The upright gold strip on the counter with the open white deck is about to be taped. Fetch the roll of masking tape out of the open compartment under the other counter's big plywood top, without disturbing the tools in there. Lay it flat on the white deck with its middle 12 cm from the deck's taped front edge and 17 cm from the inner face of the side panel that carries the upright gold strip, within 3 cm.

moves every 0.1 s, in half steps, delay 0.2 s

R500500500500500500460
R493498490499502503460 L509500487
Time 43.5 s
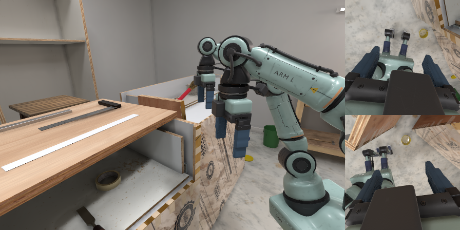C519 R531554435500600500484500599094e596533428 L533559354500600500483500599094e590539323

R481496476500504504464 L522500467
R466494454500508509500 L538500441
R452492435499512512500 L551500419
R440490416497516517500 L561500403
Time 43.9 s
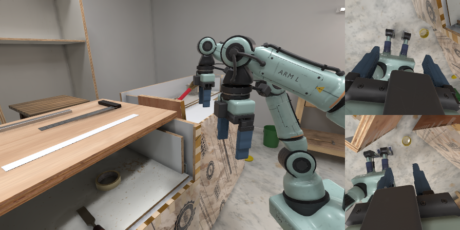C519 R529554432498600500486500599043e595533428 L536559350500600500483500599094e593536318

R429492401498522519500 L569500392
R421492390497526521500 L567500393
R415496383500530522500 L565500401
R416500381501532524500 L556500414
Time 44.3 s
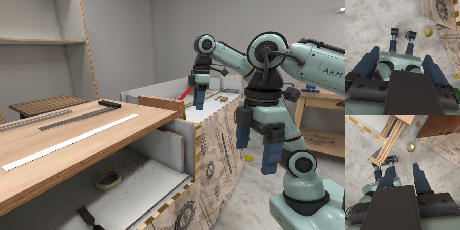C519 R519552418489599500496500600043e587535426 L546559335500600500483500599094e607532304

R416508381501536524500 L546500430
R420514383501538524500 L531500451
R424522388503542523500
R428528395504542522500 L507502488
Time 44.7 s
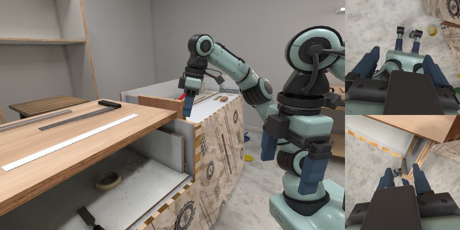C519 R506553399477597504515499599043e577539418 L554559323500600501483499599094e616532295

R434536403507544523500 L503500496
R437540409509542522500
R441546413509542522500
R444548418512540523500
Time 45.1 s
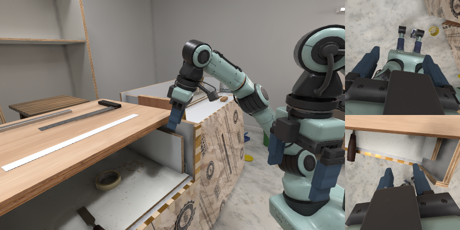C519 R495558383467594514538499593043e569543407 L555559321500600500483500599094e618532294

R447550426512538523500
R454544434512534521500
R462538445511528517500
R474526461509520513500
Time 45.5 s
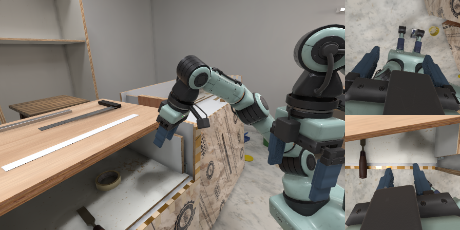C519 R487566371461588527556500583043e564549393 L555559321500600500483500599094e617532294

R485516478
hold
hold
hold
